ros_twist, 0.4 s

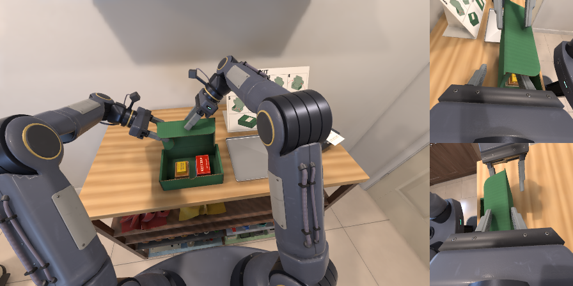R 529 18 226, -12 67 -73, 99 -1 -17, 43. L 546 106 174, -2 -81 -58, -100 2 0, 65. Base. Head -8 47. Camera 52 -10 623, 67 -10 -73, -14 -99 0

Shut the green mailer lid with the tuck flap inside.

right_twist: {linear: {x: -0.001, y: 0.000, z: 0.000}, angular: {x: 0.00, y: 0.00, z: 0.00}}
right_gripper: {position: 0.043}
left_twist: {linear: {x: 0.018, y: 0.130, z: 0.008}, angular: {x: -0.02, y: 0.03, z: 0.04}}
left_gripper: {position: 0.090}
cmd_vel: {linear: {x: 0.000, y: 0.000}, angular: {z: 0.000}}
head: {pan: 0.00, tilt: 0.00}
